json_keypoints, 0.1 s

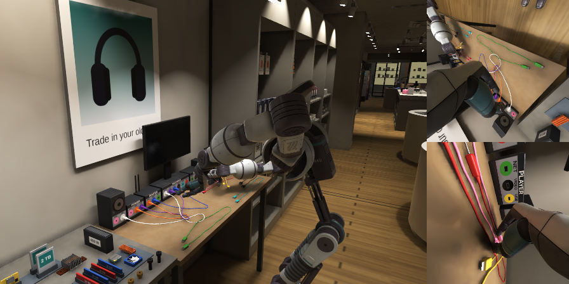R 717 -313 17, 6 -75 -66, 99 -3 12, 10, tips 18 37 153, 23 80 155, 9 54 93. L 456 485 264, 75 37 -56, -1 84 54, 17, tips 21 -32 153, 23 -84 155, 9 -55 93. Base. Camera -320 1540 835, 49 -84 -24, -86 -50 1
{"right": {"points": [710.0, -223.4, 96.2, 702.3, -312.5, 14.8, 731.8, -313.3, 18.4], "thumb": [17.6, 36.9, 152.6], "index": [23.2, 79.7, 154.9], "middle": [8.6, 54.5, 92.9]}, "left": {"points": [366.9, 440.9, 331.4, 456.2, 500.1, 274.3, 456.6, 469.2, 254.6], "thumb": [21.2, -32.2, 152.8], "index": [22.8, -83.6, 154.5], "middle": [8.7, -54.8, 92.7]}, "base": [0.0, 0.0, 0.000]}

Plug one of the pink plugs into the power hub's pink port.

{"right": {"points": [709.6, -225.9, 92.0, 702.2, -314.7, 10.3, 731.6, -315.5, 13.9], "thumb": [22.1, 38.4, 153.7], "index": [23.2, 76.3, 154.9], "middle": [8.6, 54.4, 93.2]}, "left": {"points": [368.0, 440.2, 331.4, 457.2, 499.6, 274.4, 457.6, 468.6, 254.6], "thumb": [20.9, -32.2, 152.6], "index": [23.2, -83.9, 154.6], "middle": [8.7, -54.9, 92.9]}, "base": [-0.1, 0.0, 0.000]}
